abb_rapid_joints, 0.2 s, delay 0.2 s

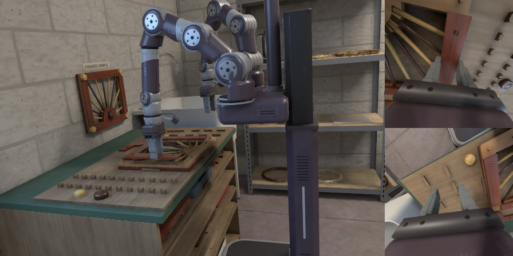R joints 32 5 40 118 -1 18 -14, 286 -329 156, -1 0 -100, 29 96 0, 47. L joints -7 45 7 120 -16 8 20, 392 154 76, 1 4 -100, 4 100 4, 39. Torso joints 698. Base. Camera -120 1217 435, 31 -92 -22, -95 -29 -10
T_ROB_R: MoveAbsJ [31.8,5.4,39.6,117.5,-0.6,17.9,-14.4], vmax, fine, tool0;
T_ROB_R: g_MoveTo 46.8;
T_ROB_L: MoveAbsJ [-7.3,45.3,7.1,119.7,-15.6,7.9,20.3], vmax, fine, tool0;
T_ROB_L: g_MoveTo 38.8;
Set_torso [698.4];
Set_base [0.0,0.0,0.0];

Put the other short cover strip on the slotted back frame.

T_ROB_L: MoveAbsJ [-7.3,47.2,8.8,117.5,-18.5,6.7,23.6], vmax, fine, tool0;
T_ROB_L: g_MoveTo 0.0;
Set_base [-0.1,0.0,0.0];
